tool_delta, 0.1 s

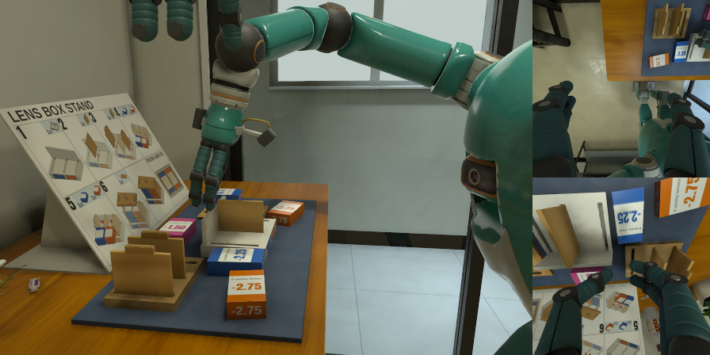R -96 197 637, -25 97 -2, -13 -5 -99, 23, tips 0 -20 145, 12 19 147, -12 19 147. L -47 -32 341, 0 100 0, 21 0 98, 126, tips 0 75 145, 12 -74 147, -12 -74 147. Base. Camera 1070, 0 25 97, 100 1 0

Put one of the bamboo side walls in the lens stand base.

R476554502499500500501t500500500i500500500m500500500 L500500500
